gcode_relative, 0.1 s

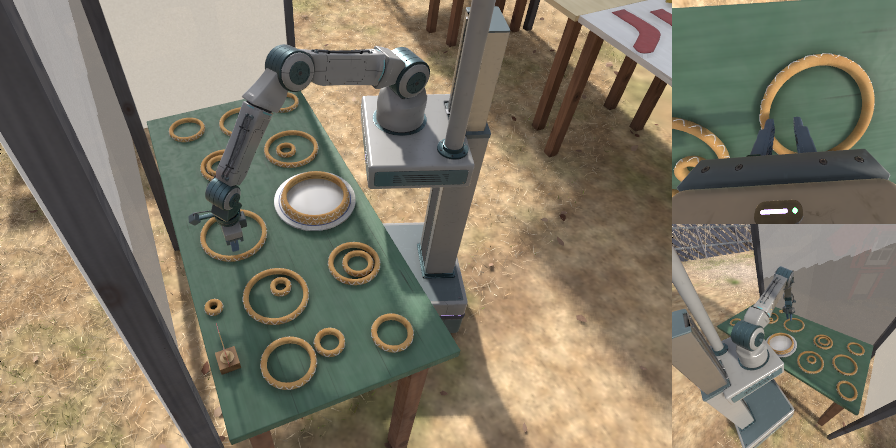R 563 338 44, 4 -11 -99, 33 -94 11, 27. Base. Camera 293 1309 1207, -2 -66 -75, -100 3 0

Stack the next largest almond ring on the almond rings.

G91 G1 X-6.0 Y6.6 Z0.2 A0.3 B0.0 C0.0 S27.0
